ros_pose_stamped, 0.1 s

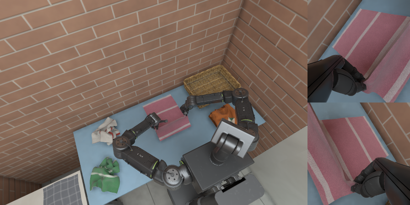R 475 -123 104, -35 -13 -93, 87 33 -37, 0, tips 14 34 105, 17 42 105, 5 43 108, -10 38 102, -23 40 92. L 475 123 104, -36 8 -93, -90 22 37, 0, tips 12 -32 105, 19 -42 105, 6 -42 108, -10 -38 102, -23 -40 92. Base. Camera -35 286 1328, 50 -16 -85, -42 -91 -7
right_pose: {position: {x: 0.4747, y: -0.1226, z: 0.1037}, orientation: {x: -0.558, y: -0.808, z: 0.154, w: 0.109}}
right_gripper: {position: 0.0000}
right_thumb: {thumb_x: 0.0138, thumb_y: 0.0335, thumb_z: 0.1049}
right_index: {index_x: 0.0174, index_y: 0.0418, index_z: 0.1054}
right_middle: {middle_x: 0.0051, middle_y: 0.0430, middle_z: 0.1076}
right_ring: {ring_x: -0.0104, ring_y: 0.0385, ring_z: 0.1025}
right_little: {little_x: -0.0228, little_y: 0.0396, little_z: 0.0919}
left_pose: {position: {x: 0.4746, y: 0.1229, z: 0.1036}, orientation: {x: 0.608, y: -0.770, z: -0.149, w: 0.119}}
left_gripper: {position: 0.0000}
left_thumb: {thumb_x: 0.0123, thumb_y: -0.0323, thumb_z: 0.1050}
left_index: {index_x: 0.0187, index_y: -0.0416, index_z: 0.1054}
left_middle: {middle_x: 0.0056, middle_y: -0.0419, middle_z: 0.1078}
left_ring: {ring_x: -0.0104, ring_y: -0.0378, ring_z: 0.1020}
left_little: {little_x: -0.0227, little_y: -0.0399, little_z: 0.0918}
base: {forward: 0.0000, left: 0.0000, turn_left: 0.000}

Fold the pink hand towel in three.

right_pose: {position: {x: 0.5091, y: -0.1226, z: 0.0805}, orientation: {x: -0.579, y: -0.786, z: 0.174, w: 0.129}}
right_thumb: {thumb_x: 0.0158, thumb_y: 0.0614, thumb_z: 0.0909}
right_index: {index_x: 0.0161, index_y: 0.0258, index_z: 0.0980}
right_middle: {middle_x: 0.0041, middle_y: 0.0299, middle_z: 0.1002}
right_ring: {ring_x: -0.0104, ring_y: 0.0389, ring_z: 0.1024}
left_pose: {position: {x: 0.5091, y: 0.1230, z: 0.0803}, orientation: {x: 0.615, y: -0.758, z: -0.168, w: 0.135}}
left_thumb: {thumb_x: 0.0163, thumb_y: -0.0615, thumb_z: 0.0905}
left_index: {index_x: 0.0156, index_y: -0.0258, index_z: 0.0977}
left_middle: {middle_x: 0.0040, middle_y: -0.0300, middle_z: 0.1010}
left_little: {little_x: -0.0235, little_y: -0.0404, little_z: 0.0918}
base: {forward: 0.0001, left: 0.0000, turn_left: 0.000}
